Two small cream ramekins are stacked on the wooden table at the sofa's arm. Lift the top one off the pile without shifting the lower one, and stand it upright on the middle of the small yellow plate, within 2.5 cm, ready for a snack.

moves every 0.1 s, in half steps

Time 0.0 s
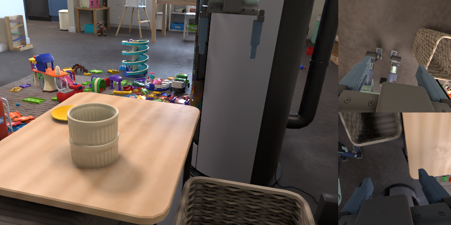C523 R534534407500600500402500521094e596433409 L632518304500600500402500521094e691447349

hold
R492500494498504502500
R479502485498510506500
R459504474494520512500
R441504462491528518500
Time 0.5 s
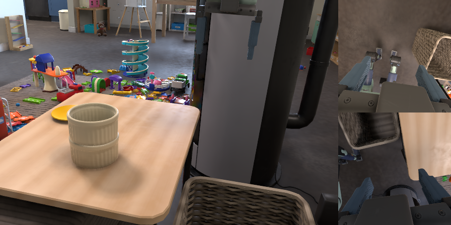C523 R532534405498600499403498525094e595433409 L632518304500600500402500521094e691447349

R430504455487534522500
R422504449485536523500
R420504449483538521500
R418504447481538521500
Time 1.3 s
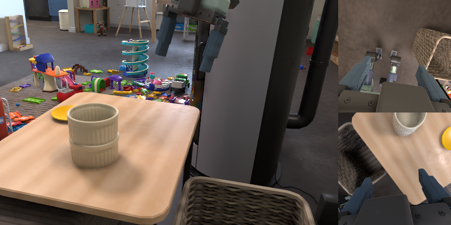C523 R508535389474596486422488562094e586439406 L632518304500600500402500521094e691447349

R420502449471536517500
R420502449471536517500
R424502451471534515500
R430502453473530513500
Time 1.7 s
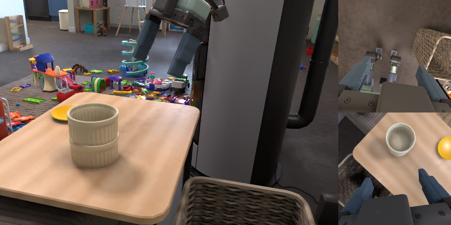C523 R496536381463590478437493577094e580442405 L632518304500600500402500521094e691447349

R441502462478524509500
R455500468482518507500
R469500479486512505500
hold
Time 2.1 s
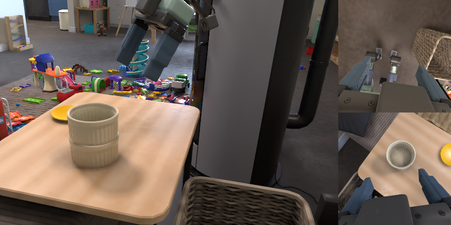C523 R489536376457586473445499584094e576446404 L632518304500600500402500521094e691447349

hold
hold
hold
R496504500
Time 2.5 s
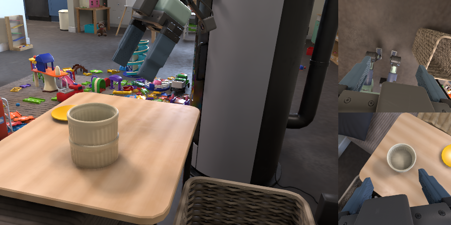C523 R487536375455585472447500585094e576446404 L632518304500600500402500521094e691447349

R470524503
R442548504
R426576497
R424594489
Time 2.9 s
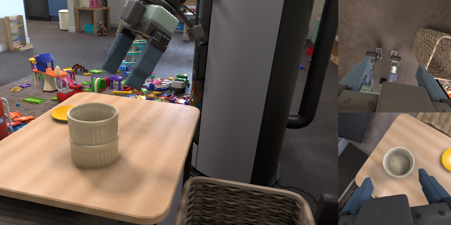C523 R482540375455585472447500585094e569452403 L632518304500600500402500521094e691447349

R437592481
R451582478
R463564481
R473548485
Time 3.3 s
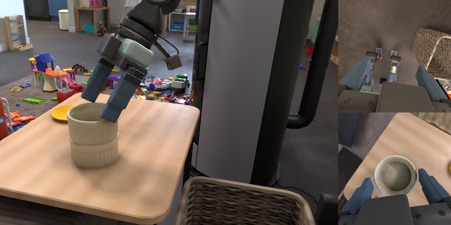C523 R473554372455585472447501585094e560464401 L632518304500600500402500521094e691447349

R482534489
R488524492
hold
hold
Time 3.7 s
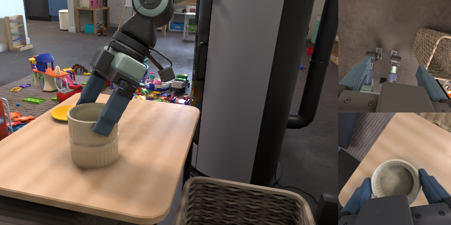C523 R470559370455585472447500585094e558469400 L632518304500600500402500521094e691447349

hold
hold
R500500500500500500460
R500500500500500500460
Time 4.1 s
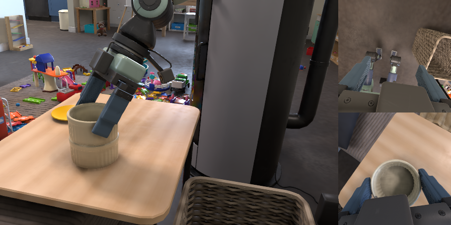C523 R469560370455585472447500585089e557469400 L632518304500600500402500521094e691447349

R500500500500500500460
R500500500500500500490
R500498500500500500490
R500490500500500500490
R498480502
R494464512500504500500
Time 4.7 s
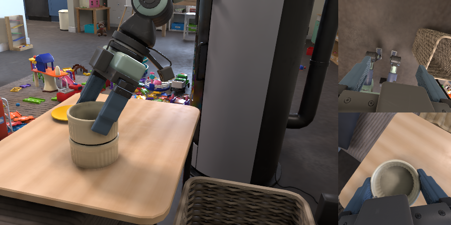C523 R469558370455585472447500585089e558469400 L632518304500600500402500521094e691447349

R487454524500510500500
R474456549500520500500
R461466575500528500500
R448488602500538500500
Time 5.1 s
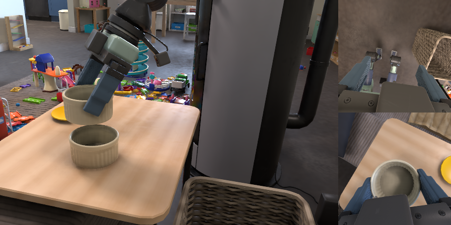C523 R465552378453585476456501590089e559467400 L632518304500600500402500521094e691447349

R439508618502544500500
R435530626502546502500
R437542624500546502500
R444550612500542502500
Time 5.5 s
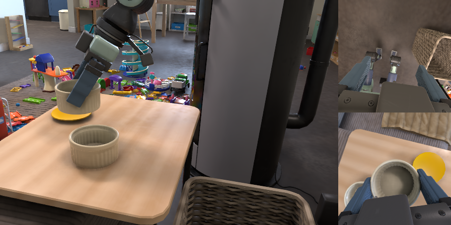C523 R455556396448585489479500598089e554474402 L632518304500600500402500521094e691447349

R452552596500536500500
R463546573500528500500
R474538553500520500500
R485524533
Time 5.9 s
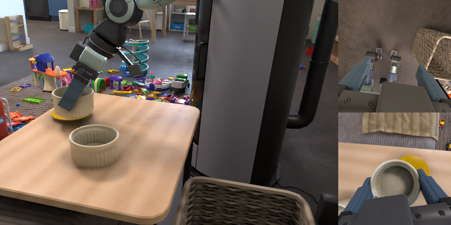C523 R449563407448585496493500600089e550486405 L632518304500600500402500521094e691447349

R491512518
hold
R498500502500502500500
R500500500
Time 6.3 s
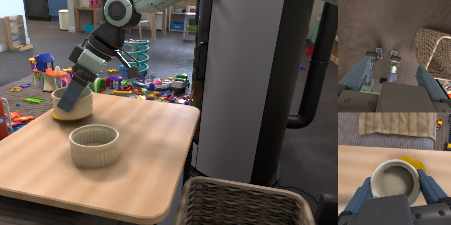C523 R448565409447585498496500600089e549488406 L632518304500600500402500521094e691447349

hold
hold
R491502520
R481506537
R476510547
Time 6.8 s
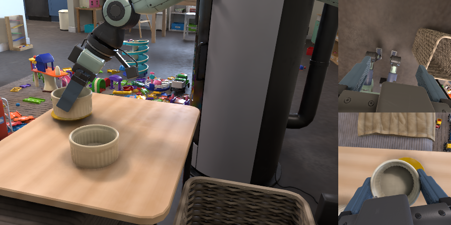C523 R447565411447585498496500600089e548490407 L632518304500600500402500521094e691447349

R480516539
R487518526
R493518514
R496516506
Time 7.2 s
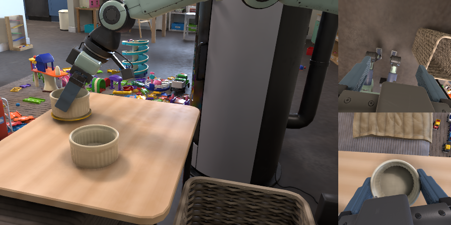C523 R444568416447585498496500600089e547496411 L632518304500600500402500521094e691447349

R500514502
R500508500
hold
hold
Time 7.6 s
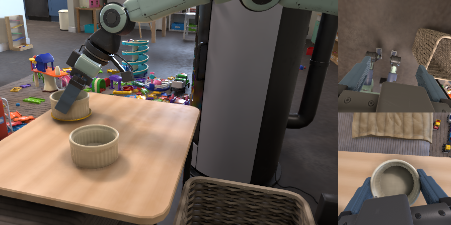C523 R444569416447585498496500600089e546497411 L632518304500600500402500521094e691447349

R500508500500500500510
hold
hold
hold
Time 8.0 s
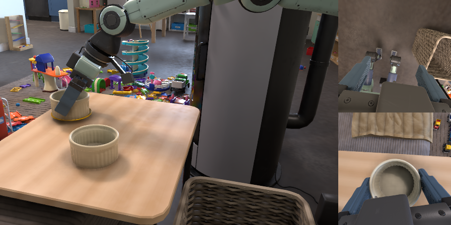C523 R444570416447585498496501600094e546498411 L632518304500600500402500521094e691447349

R502498500
R508486500
R516470501
R530444499
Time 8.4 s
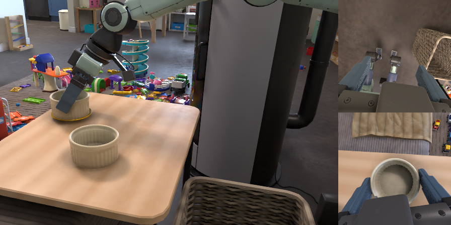C523 R445568416447585498496500600094e547495411 L632518304500600500402500521094e691447349

R546422500
R558402500
R566392501
R560400500
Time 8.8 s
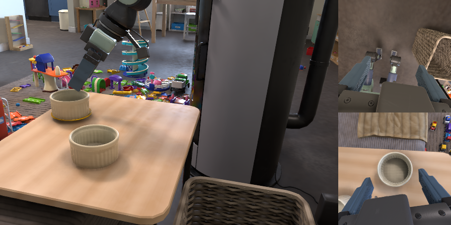C523 R452555417446584498496500600094e552476409 L632518304500600500402500521094e691447349

R550418500
R532448499
hold
hold
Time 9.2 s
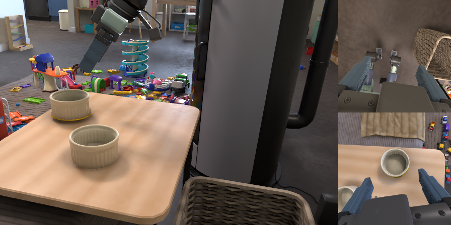C523 R459545417447585497496500600094e558465408 L632518304500600500402500521094e691447349

hold
hold
hold
hold
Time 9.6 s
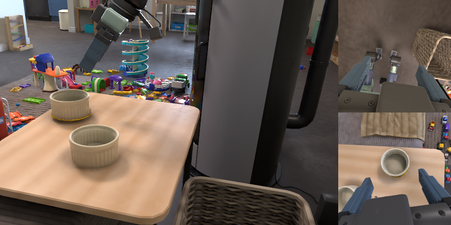C523 R459544417447585498496500600094e558465408 L632518304500600500402500521094e691447349

hold
hold
hold
